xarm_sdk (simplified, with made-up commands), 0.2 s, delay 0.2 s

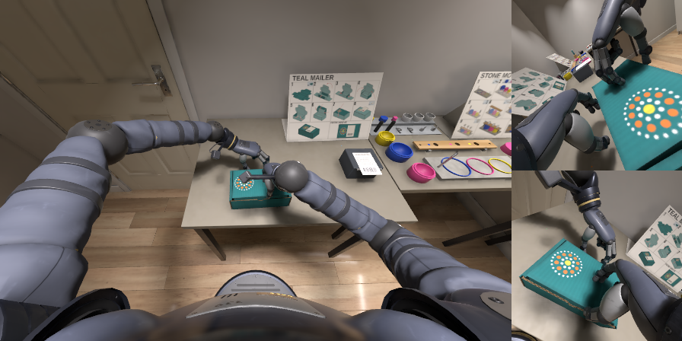R 441 -42 95, -4 8 -100, 100 7 -3, 55, tips 15 11 125, 23 78 126, 7 85 125, -10 41 61, -21 40 55. L 556 -3 55, -11 -26 -96, 1 96 -27, 54, tips 15 -12 124, 24 -81 126, 7 -81 125, -10 -40 66, -22 -39 59. Base. Head 0 53. Camera 124 0 605, 61 0 -80, 0 -100 0
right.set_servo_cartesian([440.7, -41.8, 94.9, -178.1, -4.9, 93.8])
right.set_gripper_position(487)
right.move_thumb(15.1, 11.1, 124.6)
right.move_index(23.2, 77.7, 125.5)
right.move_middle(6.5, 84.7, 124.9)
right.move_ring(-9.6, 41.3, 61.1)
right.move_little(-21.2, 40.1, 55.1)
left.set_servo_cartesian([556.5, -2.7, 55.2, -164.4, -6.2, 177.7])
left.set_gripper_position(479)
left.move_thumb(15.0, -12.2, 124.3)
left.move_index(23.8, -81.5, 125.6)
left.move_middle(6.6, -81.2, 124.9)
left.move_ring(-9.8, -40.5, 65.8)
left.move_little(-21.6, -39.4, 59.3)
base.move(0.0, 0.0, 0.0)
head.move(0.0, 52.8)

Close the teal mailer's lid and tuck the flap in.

right.set_servo_cartesian([439.7, -41.7, 85.2, -166.8, -5.1, 92.8])
right.set_gripper_position(477)
right.move_thumb(14.7, 11.8, 124.4)
right.move_index(24.2, 81.0, 125.5)
right.move_middle(6.1, 81.6, 125.7)
right.move_ring(-9.5, 40.6, 63.2)
right.move_little(-21.3, 39.0, 57.7)
left.set_servo_cartesian([557.1, -2.7, 54.8, -164.4, -6.2, 177.7])
left.set_gripper_position(481)
left.move_thumb(14.9, -12.2, 124.3)
left.move_index(24.0, -81.6, 125.7)
left.move_ring(-9.9, -40.1, 65.4)
left.move_little(-21.6, -39.5, 59.3)
head.move(0.1, 52.7)
